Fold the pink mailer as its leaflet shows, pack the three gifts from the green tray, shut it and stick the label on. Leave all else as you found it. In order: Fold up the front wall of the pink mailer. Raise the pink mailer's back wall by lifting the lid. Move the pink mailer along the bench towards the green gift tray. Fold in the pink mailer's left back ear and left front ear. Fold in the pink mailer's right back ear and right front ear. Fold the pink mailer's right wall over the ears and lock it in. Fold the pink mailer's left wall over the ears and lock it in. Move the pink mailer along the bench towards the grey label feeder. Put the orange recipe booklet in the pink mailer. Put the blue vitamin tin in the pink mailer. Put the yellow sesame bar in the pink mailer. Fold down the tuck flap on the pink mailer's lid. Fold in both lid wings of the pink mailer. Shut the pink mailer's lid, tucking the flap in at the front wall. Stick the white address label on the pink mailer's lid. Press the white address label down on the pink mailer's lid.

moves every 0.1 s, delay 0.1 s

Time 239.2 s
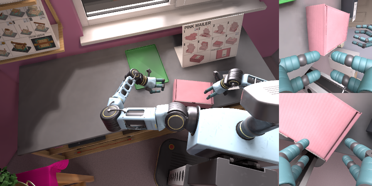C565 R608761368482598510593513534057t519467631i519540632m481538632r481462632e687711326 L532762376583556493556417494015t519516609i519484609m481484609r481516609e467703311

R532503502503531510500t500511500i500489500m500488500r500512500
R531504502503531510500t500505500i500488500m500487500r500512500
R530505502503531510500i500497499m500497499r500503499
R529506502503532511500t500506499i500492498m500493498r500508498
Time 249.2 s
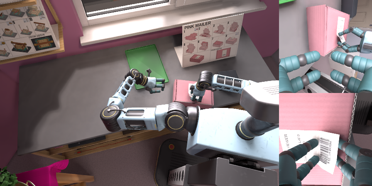C565 R582773369500600501488501401029t519479631i519525630m481521631r481480631e654712340 L532762376583556493556417494015t519516609i519484609m481484609r481516609e467703311

R500500494499500500500t500493501i500510500m500505500r500492501
R501501495t500493500i500502500r500495500
R501501495t500491500m500504500r500495500
R501501496t500492500i500497501m500503500r500496500
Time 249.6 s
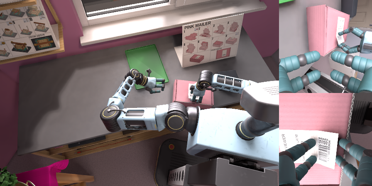C565 R582773367500600499488499401042t519474631i519532631m481526631r481474631e653712340 L532762376583556493556417494015t519516609i519484609m481484609r481516609e467703311

R501501496t500491500i500500501m500505500r500494500
R501501496r500494500
R501500495499500500500t500492500i500503500m500505500r500492500
R500500495i500503500r500492500
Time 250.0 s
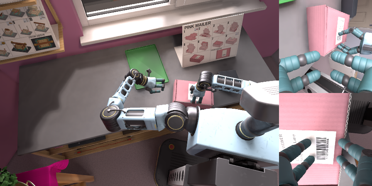C565 R582773366500600499488499401049t519466631i519531631m481530631r481470631e654713340 L532762376583556493556417494015t519516609i519484609m481484609r481516609e467703311

R500497496t500487499i500510499m500511500r500484499
R501492497501500500500t499488499r500485499
R502490504502500500500t500494500i500508500r500491500
R503492515t500503501r500500501
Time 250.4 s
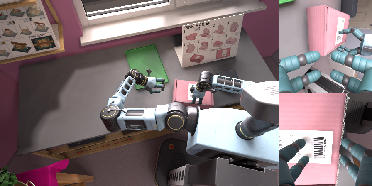C565 R582772365500600498488498401068t519454630i519538631m481538631r481457630e654713340 L532762376583556492556417494015t519516609i519484609m481484609r481516609e467703311

R504496526502500500500t500506501r500504501
R504499534502500500500
R504503531
R503509520502500500500
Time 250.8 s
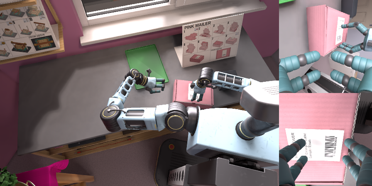C565 R583770372500600500488500401069t518457631i519542631m481542631r481456631e653711341 L532762376583556493556417494015t519516609i519484609m481484609r481516609e467703311

R502511508r500501500
hold
hold
R501502499
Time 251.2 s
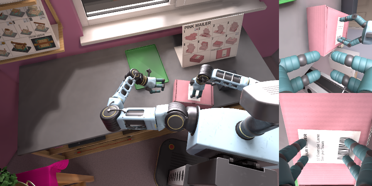C565 R583773378500600502488502401068t518458631i519542631m481542631r481457631e651710341 L532762376583556493556417494015t519516609i519484609m481484609r481516609e467703311

hold
Rr500501500
R501500499
R501490499
R503478498t501500500
R514467492
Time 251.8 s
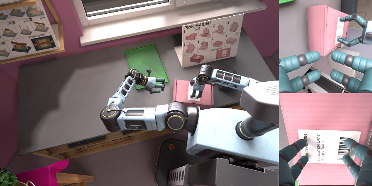C565 R584772378501600502488502401068t518458631i519542631m481542631r481458631e651710341 L532762376583556493556417494015t519516609i519484609m481484609r481516609e467703311

R528463485
R542466481
R551472479t499500500
R557479480
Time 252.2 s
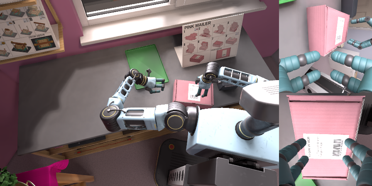C565 R592761374500600503488503401068t519458631i519542631m481542631r481458631e665706341 L532762376583556492556417494015t519516609i519484609m481484609r481516609e467703311

R560484480
R562487481
R562489480
R562490480
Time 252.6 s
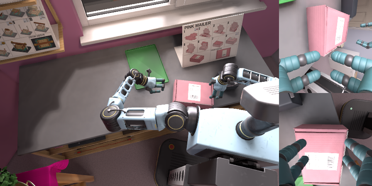C565 R609756368500600503488503401068t518458631i519542631m481542631r481458631e679705336 L532762376583556492556417494015t519516609i519484609m481484609r481516609e467703311

R559490481
R543493486
R525496492
hold
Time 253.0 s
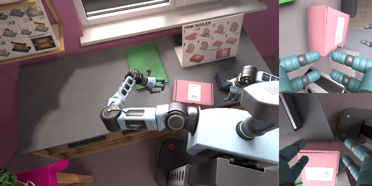C565 R627752363500600503488503401068t518458631i519542631m481542631r481458631e694702325 L532761376583556493556417494015t519516609i519484609m481484609r481516609e467703311

hold
hold
hold
hold
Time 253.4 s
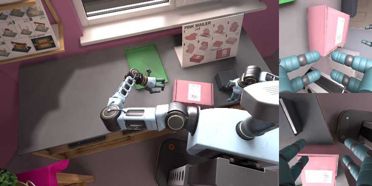C565 R629752362500600502488502401068t518458631i519542631m481542631r481458631e696702323 L532762376583556492556417494015t519516609i519484609m481484609r481516609e467703311

hold
R501500498
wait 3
R481504506t500512500i500488500m500488500r500512500
R460510513501501500500
R443514519t500512500i500488500m500488500r500512500
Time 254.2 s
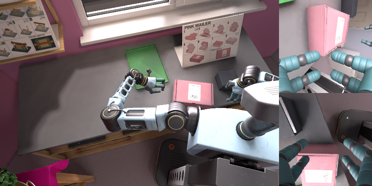C565 R627753363500600502488502401059t518463631i519538631m481538631r481462631e695702324 L532761376582556493556417494015t519516609i519484609m481484609r481516609e467703311

R437516521t500505500i500495500m500495500r500505500
R436516521502501500500t500505500i500495500m500495500r500505500
R436517519i500495499m500495499r500505499
R438520516t500511497i500482495m500482495r500518495
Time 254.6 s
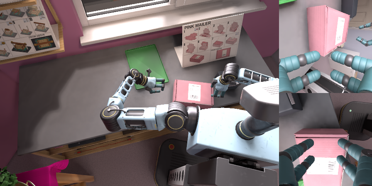C565 R607758370501600502487502401041t518472631i519529631m481529631r481471631e678705336 L532762376583556492556417494015t519516609i519484609m481484609r481516609e467703311

R440525514t500504499i500493499m500494499r500507499
R449529510t500499501i500501501m500501501r500499501
R461531507
R477528503t500496501
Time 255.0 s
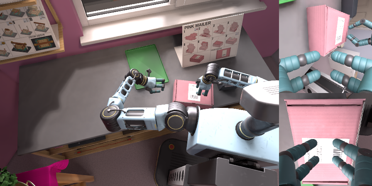C565 R588767375501600502487502401030t518476631i519522630m481522630r481478630e659708341 L532762376583556492556417494015t519516609i519484609m481484609r481516609e467703311

R490522501
R497514500i500501500
R500506499r500499500
R500498499
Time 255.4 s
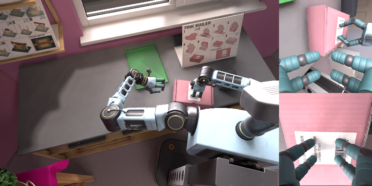C565 R584773376501600503487503401036t518474631i519525631m481525631r481475631e652711341 L532761376582556493556417494015t519516609i519484609m481484609r481516609e467703311

R500492497i500501500r500499500
R499491489m500502500
R499494481m500501500
R499503480
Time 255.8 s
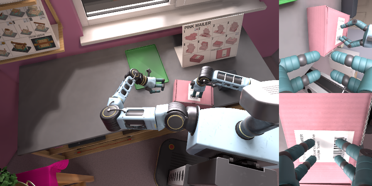C565 R583771374501600503487503401036t518473631i519526631m481526631r481474631e653711341 L532762376583556492556417494015t519516609i519484609m481484609r481516609e467703311

R499511487501500500500
R500512494
hold
hold
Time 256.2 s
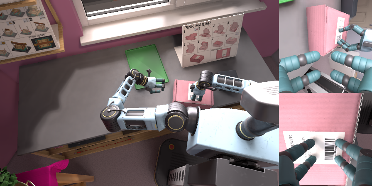C565 R583773370501600504487504401036t518473631i519525630m481525631r481474631e654712340 L532761376583556493556417494015t519516609i519484609m481484609r481516609e467703311

Rt500501500i500501501
Rm500501501
hold
R501498499i500502501
R501486499t501502500m500502501
R508472498t501488500i500516501m500516501r500488500
R521459496t500483500i500519500m500519500r500483500
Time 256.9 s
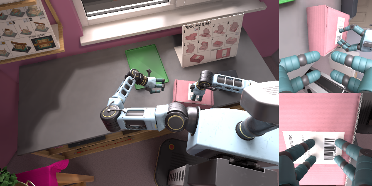C565 R583772370501600504487504401036t518474631i519526631m481526631r481474631e654712341 L532762376583556492556417494015t519516609i519484609m481484609r481516609e467703311

R537456493i500515500m500515500
R549461490
R557468488
R562476487
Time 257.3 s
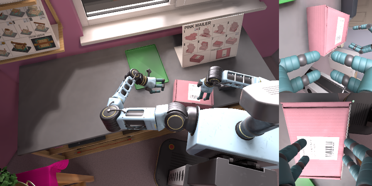C565 R594758368500600505487505401069t518458631i519543631m481542632r481458631e669706339 L532762376583556492556417494015t519516609i519484609m481484609r481516609e467703311

R565481485
R567484484
R568485483
R568485483
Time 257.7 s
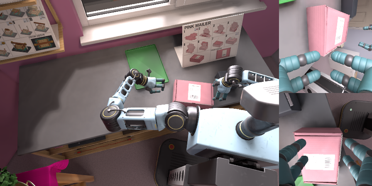C565 R612752364500600505486505401070t518457631i519543631m481543632r481457631e683704333 L532762376583556492556417494015t519516609i519484609m481484609r481516609e467703311

R556488486
R536492491
R517496495
hold
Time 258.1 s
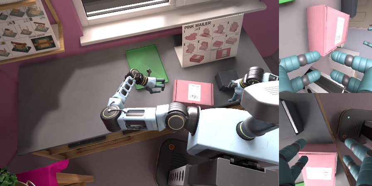C565 R631748360500600505487505401070t518457631i519543631m481543632r481457631e698700322 L532761376583556493556417494015t519516609i519484609m481484609r481516609e467703311

hold
hold
hold
hold
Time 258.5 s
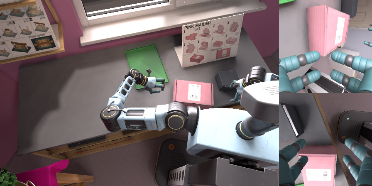C565 R632748360501600504487504401070t518457631i519543631m481543632r481457631e699700321 L532762376583556492556417494015t519516609i519484609m481484609r481516609e467703311

hold
hold
hold
hold
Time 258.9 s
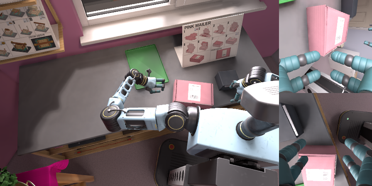C565 R632748360501600504487504401070t518457631i519543631m481543632r481457631e699700321 L532762376583556492556417494015t519516609i519484609m481484609r481516609e467703311

hold
hold
hold
hold
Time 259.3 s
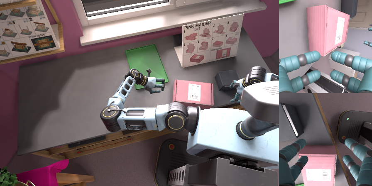C565 R632748360501600504487504401070t518457631i519543631m481543632r481457631e699700321 L532762376583556492556417494015t519516609i519484609m481484609r481516609e467703311

done
